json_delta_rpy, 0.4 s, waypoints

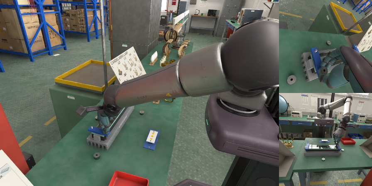R 526 134 913, -2 0 -100, 70 -71 -2, 17, tips 15 30 124, 24 61 125, 6 62 125, -10 42 56, -22 42 51. Base. Camera 258 587 1376, 24 -84 -49, -95 -30 4

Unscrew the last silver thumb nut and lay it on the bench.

{"arm": {"position": {"x": 0.2, "y": 0.0, "z": 1.1}, "rotation": {"roll": -0.3, "pitch": -0.9, "yaw": 12.5}, "grip": 0.02, "thumb": {"thumb_x": 0.8, "thumb_y": 16.4, "thumb_z": -4.9}, "index": {"index_x": -1.4, "index_y": -7.9, "index_z": -2.5}, "middle": {"middle_x": -0.2, "middle_y": -5.8, "middle_z": -2.3}, "ring": {"ring_x": -0.5, "ring_y": -0.5, "ring_z": 0.4}, "little": {"little_x": 0.6, "little_y": -0.8, "little_z": 0.7}}, "base": {"forward": -0.1, "left": -0.2, "turn_left": 0.0}}
